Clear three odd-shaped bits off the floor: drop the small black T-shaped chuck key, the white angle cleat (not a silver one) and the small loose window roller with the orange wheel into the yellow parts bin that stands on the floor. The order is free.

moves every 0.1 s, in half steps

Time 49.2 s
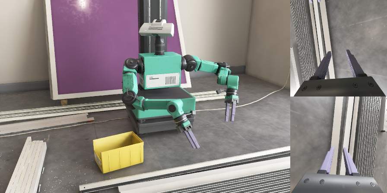C519 R563670552545584469526454415029e478627616 L620657602484588455478541588050e633603703

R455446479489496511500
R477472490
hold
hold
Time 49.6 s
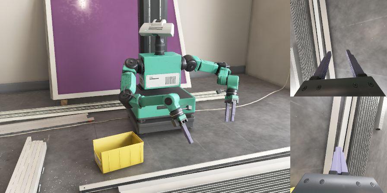C519 R557663549542584466530452418000e474625615 L620657602484588455478541588050e633603703

R501514504503500497514
R505530507509500494532
R507542508510502492500
R509544507510502492528
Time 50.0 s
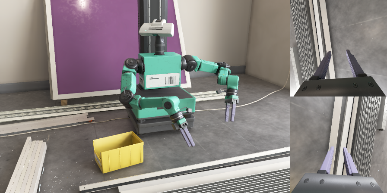C519 R558669550545584470528455415032e475626616 L620657602484588455478541588050e633603703

R509546507510500492500
R510542504508500493505
R512542502505500496500
R514538497504500499500
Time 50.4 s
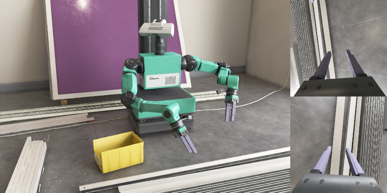C519 R560679551549584475526459413049e478629618 L620657602484588455478541588050e633603703

R517536493
R517534493
R515532494
R512526493
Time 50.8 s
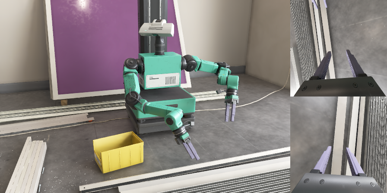C519 R564687549549584476526460412049e484628618 L620657602484588455478541588050e633603703

R507514495499502498500
R504502499
hold
hold
